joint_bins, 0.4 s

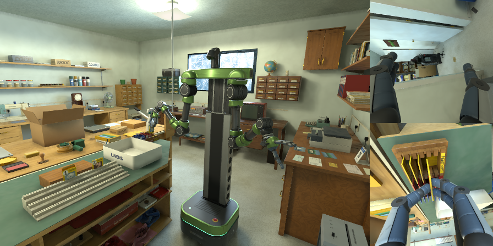R joints 91 3 131 21 -99 -164, 168 -596 136, 40 11 -91, -6 99 10, 0, tips 0 -8 144, 12 7 146, -12 7 146. L joints 56 0 133 0 -101 0, 368 636 196, 55 78 -31, -18 -25 -95, 126, tips 0 75 145, 12 -74 147, -12 -74 147. Torso joints 612. Base. Camera 1475 771 587, -79 -58 -22, -59 80 1

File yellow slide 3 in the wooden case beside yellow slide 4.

127 127 127 127 130 128 0 128 128 128 128 128 128 128 128 128 128 128 128 128 128 128 255 128 128 128 128 128 128 128 128 128 128 128 128 128
